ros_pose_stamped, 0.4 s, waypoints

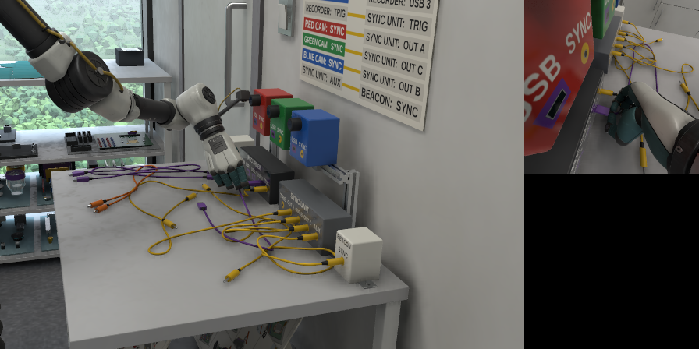R 353 -634 23, 30 -36 -88, -91 -38 -15, 0, tips 17 38 105, 19 57 107, 6 44 71, -10 41 62, -21 40 56. Base. Camera -955 -890 494, 94 16 -31, 17 -98 3
pose: {position: {x: 0.3529, y: -0.6342, z: 0.0226}, orientation: {x: 0.798, y: -0.552, z: 0.233, w: 0.065}}
gripper: {position: 0.0000}
thumb: {thumb_x: 0.0170, thumb_y: 0.0378, thumb_z: 0.1053}
index: {index_x: 0.0190, index_y: 0.0571, index_z: 0.1069}
middle: {middle_x: 0.0062, middle_y: 0.0436, middle_z: 0.0709}
ring: {ring_x: -0.0100, ring_y: 0.0415, ring_z: 0.0618}
little: {little_x: -0.0212, little_y: 0.0400, little_z: 0.0557}
base: {forward: 0.0000, left: 0.0000, turn_left: 0.000}

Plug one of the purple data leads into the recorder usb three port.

pose: {position: {x: 0.3538, y: -0.6344, z: 0.0235}, orientation: {x: 0.798, y: -0.552, z: 0.234, w: 0.065}}
gripper: {position: 0.0060}
thumb: {thumb_x: 0.0178, thumb_y: 0.0315, thumb_z: 0.1068}
index: {index_x: 0.0174, index_y: 0.0622, index_z: 0.1074}
middle: {middle_x: 0.0057, middle_y: 0.0436, middle_z: 0.0734}
ring: {ring_x: -0.0099, ring_y: 0.0411, ring_z: 0.0650}
little: {little_x: -0.0210, little_y: 0.0389, little_z: 0.0594}
base: {forward: -0.0001, left: 0.0001, turn_left: 0.000}
